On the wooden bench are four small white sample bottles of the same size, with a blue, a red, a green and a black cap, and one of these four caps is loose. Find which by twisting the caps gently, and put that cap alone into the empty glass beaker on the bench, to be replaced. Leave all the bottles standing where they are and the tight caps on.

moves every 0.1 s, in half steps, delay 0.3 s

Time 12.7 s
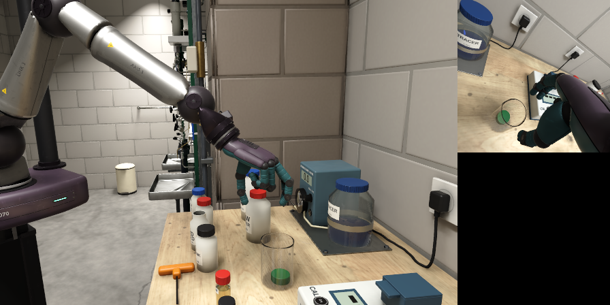C511 R515554402510599497595489471066t515506624i524587625m506587625r490540566l478539559e409457423

hold
hold
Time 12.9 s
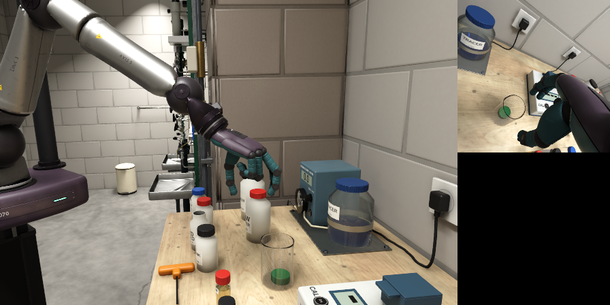C511 R510550404510599497595489471066t515506624i524587625m506587625r490540566l478539559e404453424

hold
hold
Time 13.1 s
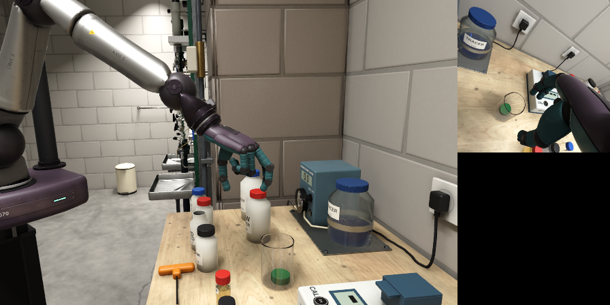C511 R508549404510599497595489471066t515506624i524587625m506587625r490540566l478539559e403453424

hold
hold
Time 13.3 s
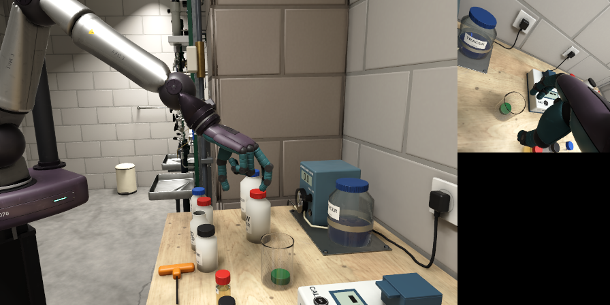C511 R508549404510599497595490471066t515506624i524587625m506587625r490540566l478539559e402452424

hold
hold
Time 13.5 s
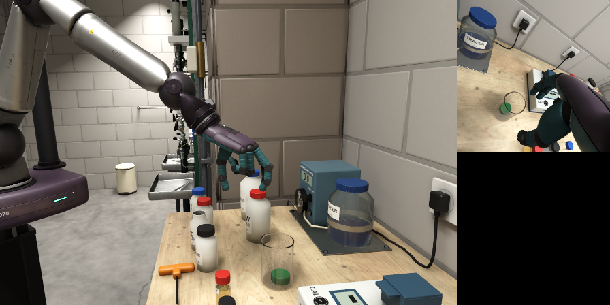C511 R508549404510599497595490471066t515506624i524587625m506587625r490540566l478539559e402452424

hold
hold
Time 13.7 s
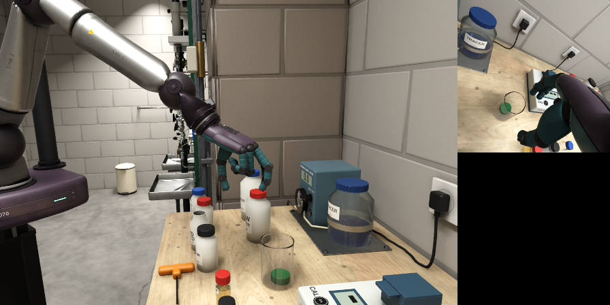C511 R508549404510599497595490471066t515506624i524587625m506587625r490540566l478539559e402452424

hold
hold
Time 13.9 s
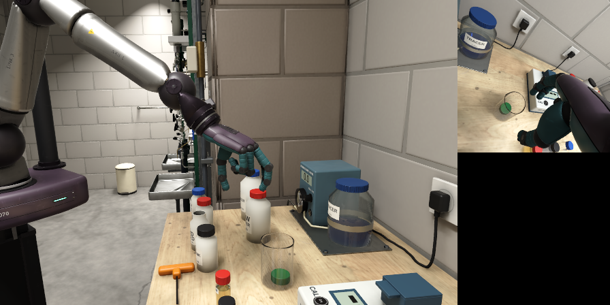C511 R508549404510599497595490471066t515506624i524587625m506587625r490540566l478539559e402452424

done
